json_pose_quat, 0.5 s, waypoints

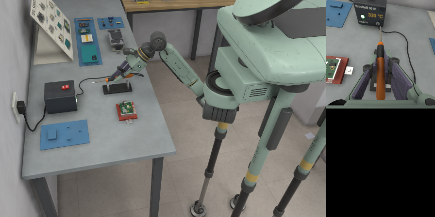R 526 -402 76, 72 -2 -69, 6 -99 10, 15. Base. Camera 661 719 921, -23 -70 -67, -97 25 6
{"arm": {"position": [0.526, -0.402, 0.076], "rotation": [0.032, 0.918, 0.049, 0.393], "gripper": 0.015}, "base": [0.000, 0.000, 0.000]}

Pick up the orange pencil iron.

{"arm": {"position": [0.496, -0.344, 0.122], "rotation": [0.147, 0.898, 0.327, 0.256], "gripper": 0.000}}
